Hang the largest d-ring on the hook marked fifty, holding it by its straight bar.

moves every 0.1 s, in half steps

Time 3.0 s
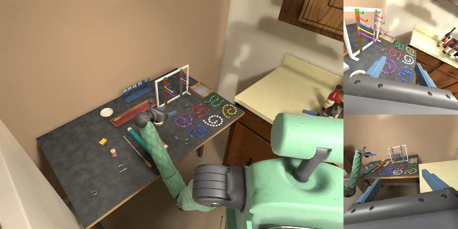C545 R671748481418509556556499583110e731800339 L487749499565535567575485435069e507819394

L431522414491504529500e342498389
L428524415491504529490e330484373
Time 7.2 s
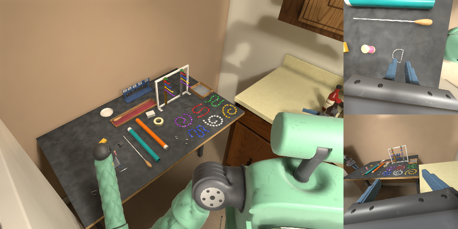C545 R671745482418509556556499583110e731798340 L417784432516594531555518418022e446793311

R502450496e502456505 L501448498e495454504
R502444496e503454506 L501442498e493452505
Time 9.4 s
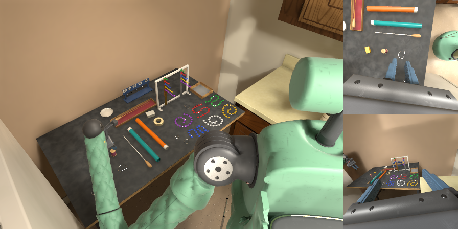C545 R671705482418509556556499583110e731758340 L417745432516594531555518418022e446754311

B501500500
B507503500
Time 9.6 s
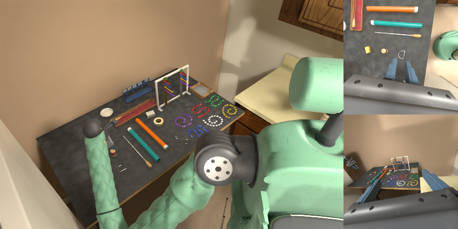C545 R671705482418509556556499583110e731758340 L417745432516594531555518418022e446754311

B517506500
B527510500
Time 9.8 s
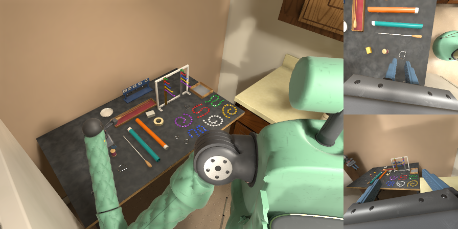C545 R670705483418509556556499583110e730758343 L417744434516594532555519418022e445754315

B535513500
B541515500
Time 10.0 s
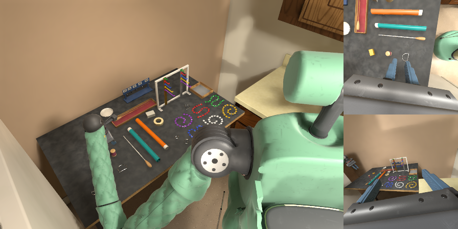C545 R669705491418509556556499583110e728758351 L415744442516594532555519418022e443754322

B542515500
B540514500
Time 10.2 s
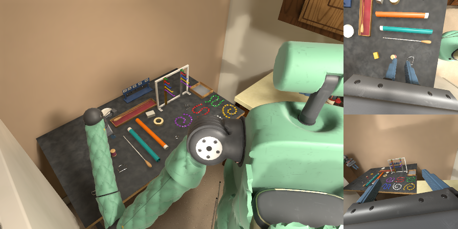C545 R666706502418509556556500583110e726758360 L412745453516594531555518418022e441753331

B534511500
B524508500
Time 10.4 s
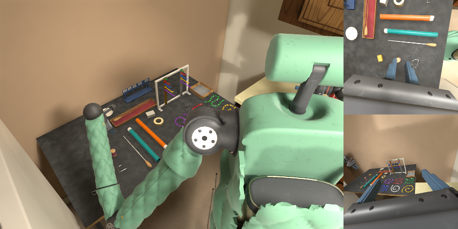C545 R664706508418509556556500583110e724758366 L411745459516594531555518418022e440754338

B511504500
hold
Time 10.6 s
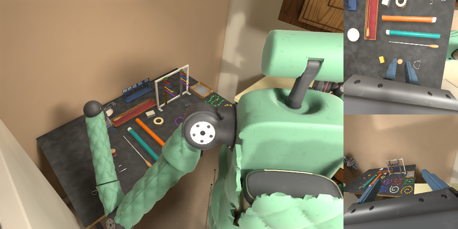C545 R663706512418509556556500583110e724758369 L410745463516594531554518418022e439754340

hold
hold
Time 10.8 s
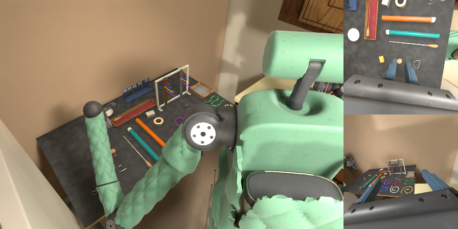C545 R664705511418509556556499583110e724758369 L410744462516594531555518418022e439754340

hold
hold
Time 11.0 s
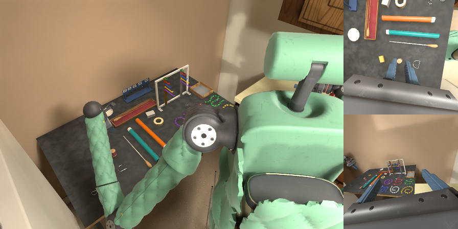C545 R664705511418509556556499583110e724758370 L410744462516594532555518418022e439754341

hold
hold
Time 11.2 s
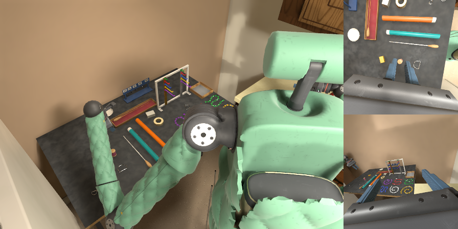C545 R663706512418509556556500583110e724758370 L410745463516594531555518418022e439754341

hold
hold
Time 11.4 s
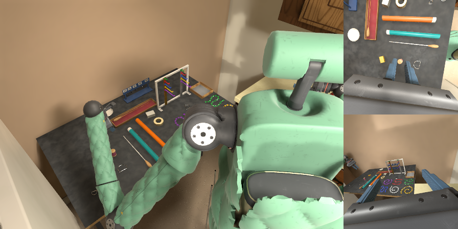C545 R663705512418509556556499583110e724758370 L410745462516594531555518418022e439754341

hold
L501498498
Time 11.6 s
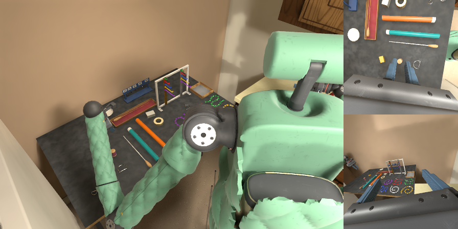C545 R664705511418509556556499583110e724758369 L410745462516594531555518418022e439754341

L503508495
L506526485
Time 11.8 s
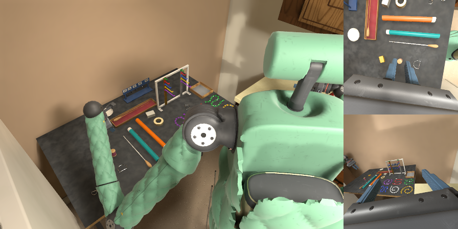C545 R664705512418509556556499583110e724758370 L410745462516594531555518418022e439754341

L507548470501500498500
L511566456
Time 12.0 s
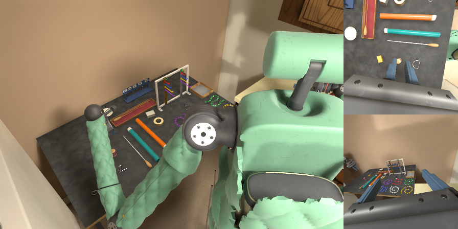C545 R663705512418509556556499583110e724758370 L411750460516594531555518418022e442755337

L513582443
L516592433502502501500
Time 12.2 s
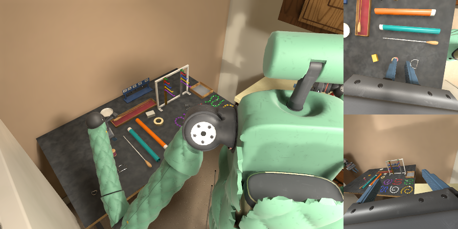C545 R663705511418509556556499583110e724758370 L412759454517593532555518418022e448756330

L515592426
L516592420
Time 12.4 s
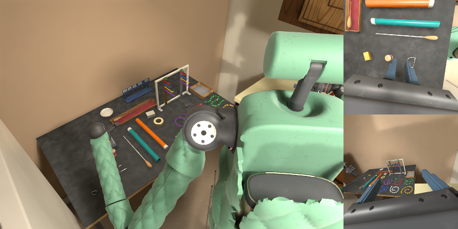C545 R664705511418509556556499583110e724758370 L414769447517593532554519418022e456756321

L515580422
L515566431499498502500
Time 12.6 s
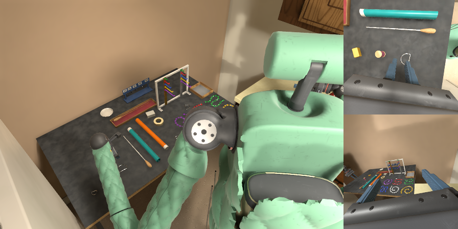C545 R664705511418509556556499583110e724758370 L415778439517593532554519418022e463756313

L512552440
L509534459499500502500
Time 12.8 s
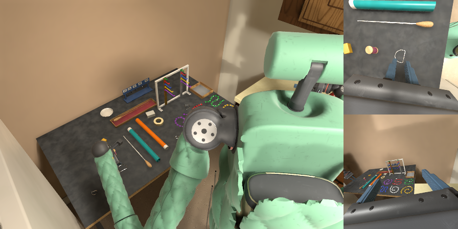C545 R664705511418509556556499583110e724758370 L417784433516593532554519418022e468755307

L504518477
hold
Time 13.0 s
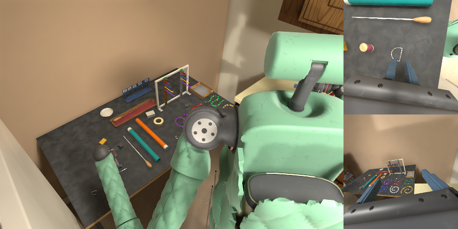C545 R664705511418509556556499583110e724758370 L417786430515594532554519418022e470754305

hold
hold
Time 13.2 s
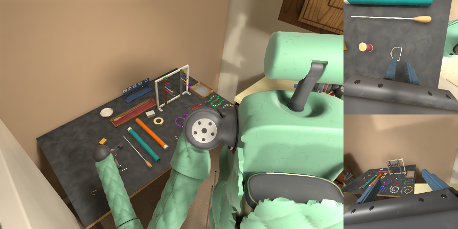C545 R664705512418509556556500583110e724758370 L417786430515594532554519418022e470754305

hold
hold
hold
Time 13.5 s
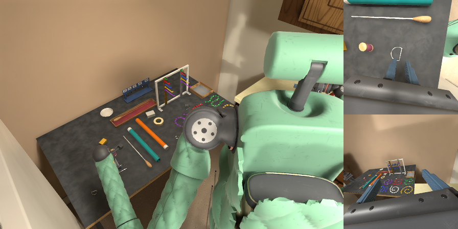C545 R664705511418509556556499583110e724758370 L417786430515594532554519418022e470754305

L500496496
hold
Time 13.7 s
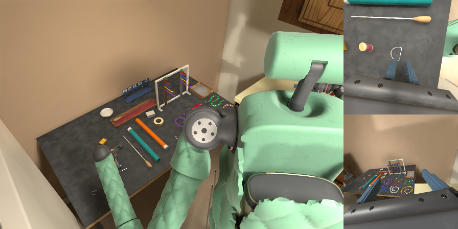C545 R664705511418509556556499583110e724758370 L417786430515594532554519418022e470754304

hold
hold
L502506501498500499500
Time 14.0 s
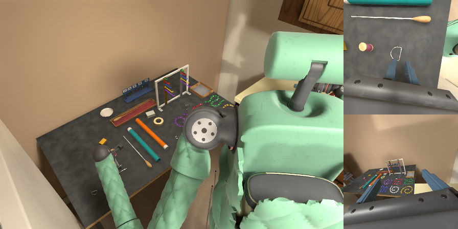C545 R664705511418509556556499583110e724758370 L417786430515594531554519418022e470754304

L503518506495500497500
L506538515489500494500
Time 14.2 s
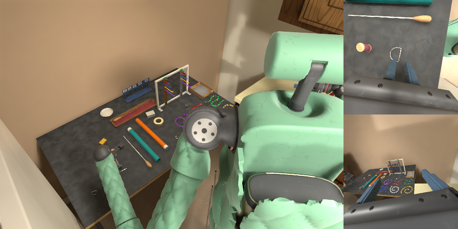C545 R664705511418509556556499583110e724758370 L418788430516594530554517418022e469754305

L507552520487498491500e480514537
L508562523483498489500e480518544
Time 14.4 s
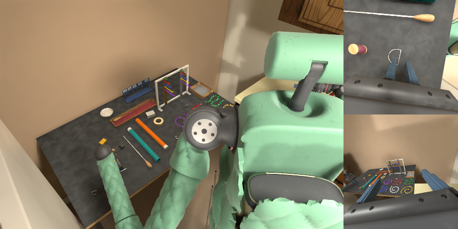C545 R664705511418509556556499583110e724758370 L419795433520595524555510417022e467756309

L509562521483498489500e479518546
L507550515488500493500e484512533
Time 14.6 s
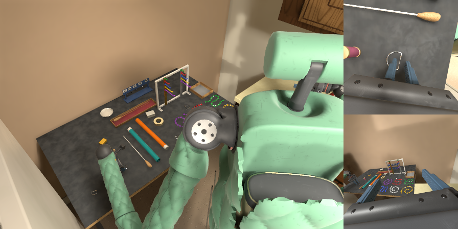C545 R664705512418509556556500583110e724758370 L419800435523595520556504417022e465757313

L506536510495500497500e493510521
L505520503498500499500e500506512
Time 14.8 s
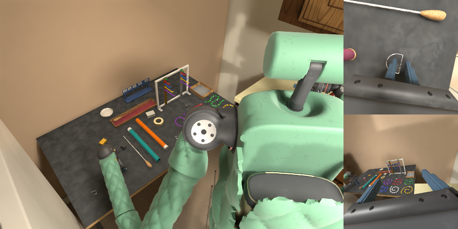C545 R663705512418509556556499583110e724758370 L420804436524595517556501417022e464758315

L504508500
L503502499
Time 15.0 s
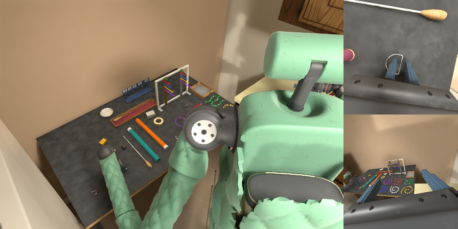C545 R664705511418509556556499583110e724758370 L420805436524595517556501417022e465759316

L503502499500500500478
hold
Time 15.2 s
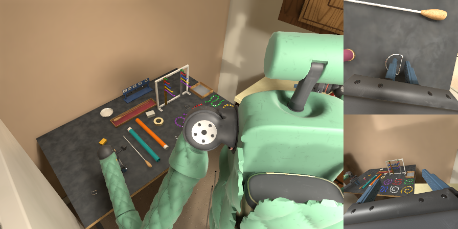C545 R664705511418509556556499583110e724758370 L420805436524596517556500417021e464759316

hold
hold
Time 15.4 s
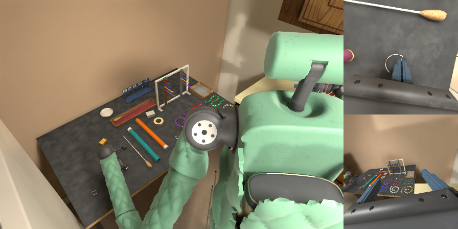C545 R664705511418509556556500583110e724758370 L421805436524596517556500417002e464759316

hold
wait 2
L493488501504500502500
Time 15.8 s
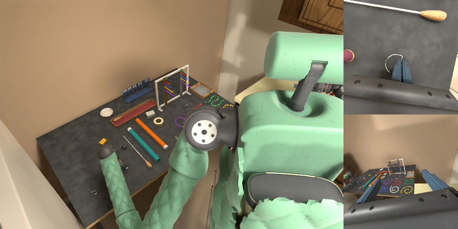C545 R664705511418509556556499583110e724758370 L421805436524596517556500417002e464759316

L486470508509500505500
L479442530516502509500e490500510
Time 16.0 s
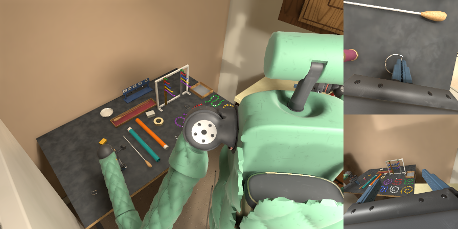C545 R664705511418509556556499583110e724758370 L419803437523595519556503417002e464758315

L474422552522506510500e482504524
L473418574520508509500e467506548
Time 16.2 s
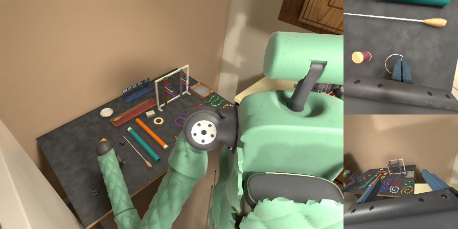C545 R664705511418509556556499583110e724758370 L417795443520595526554512417002e462759317

L477430588516508504500e456506565
L481436601514508503500e447508580
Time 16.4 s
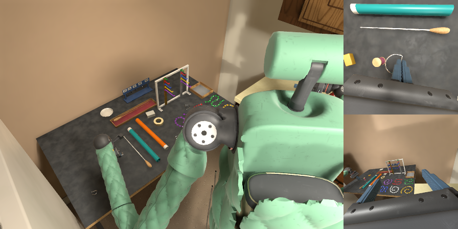C545 R664705511418509556556499583110e724758370 L414788452519593531551517416002e458759324

L485446603511510501500e446506587
L491454604507510499500e446502594
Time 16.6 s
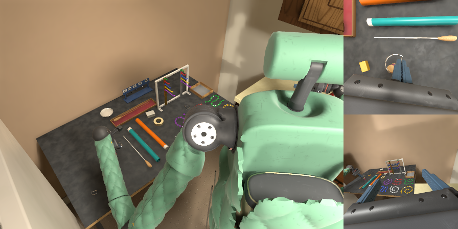C545 R664705512418509556556500583110e724758370 L412783463520592534548521415002e452760333

L496458607505508498500e446498598
L499464611504508500500e450498605
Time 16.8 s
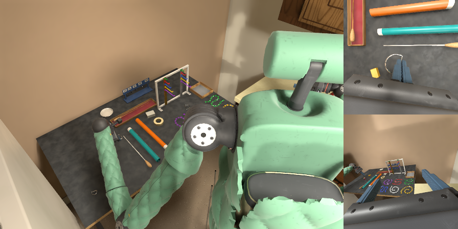C545 R663705512418509556556499583110e724758370 L412778474521591534545522414002e447760343

L500468607503508499500e454496605
L504470614503510499500e458492609
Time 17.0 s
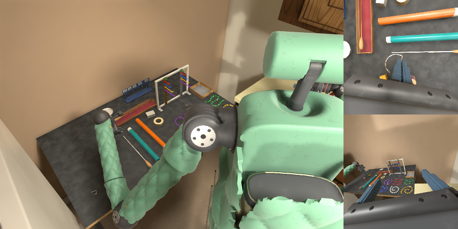C545 R663705512418509556556499583110e724758370 L412775486523591535543523413002e442759353

L507474613504510500500e464488608
L510478610504510500500e472488605
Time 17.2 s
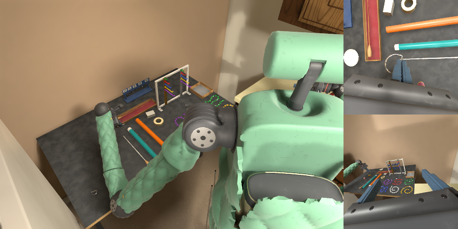C545 R663705512418509556556499583110e724758370 L412773498524591534540523411002e438758364

L512480611504508500500e475488607
L515482613504508500500e482486609
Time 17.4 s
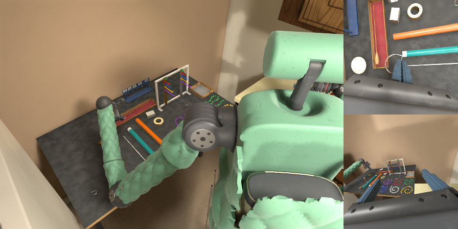C545 R663705512418509556556499583110e724758369 L413772510525590535537524410002e435757375

L517484614504508500500e487484611
L521486612504508500500e495482609
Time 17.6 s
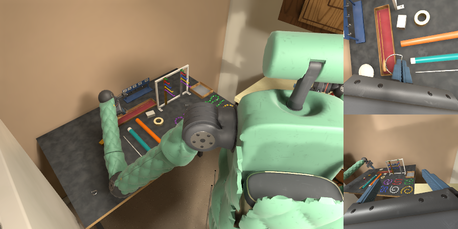C545 R663705512418509556556499583110e724758369 L414770522527590535534525409002e433755386

L523490613505508503500e501482610
L525492612505508503500e508484607
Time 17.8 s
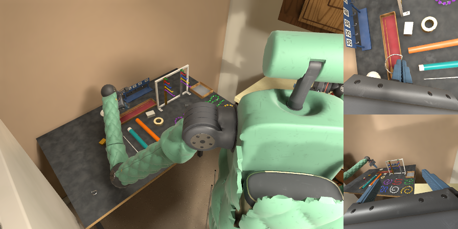C545 R663705512418509556556499583110e724758369 L416770534527590535531526409002e433753397

L528494611507508504500e514484608
L534498610509508505500e521486603
